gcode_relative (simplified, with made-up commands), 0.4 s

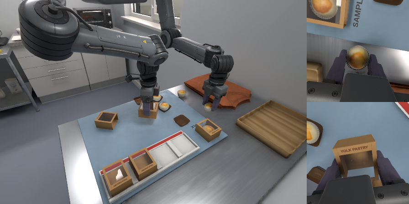R 300 -95 101, 0 0 -100, 57 -82 0, 68. L 487 134 91, 0 0 -100, -97 24 0, 44. Base. Camera 688 -473 532, -55 58 -59, 72 69 1

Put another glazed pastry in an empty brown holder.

T1 G91 G1 X92.0 Y-47.1 Z1.5 A-0.2 B-0.2 C-25.1 S66.3
T2 G91 G1 X-44.6 Y-84.0 Z-1.9 A0.0 B-0.3 C1.6 S41.9
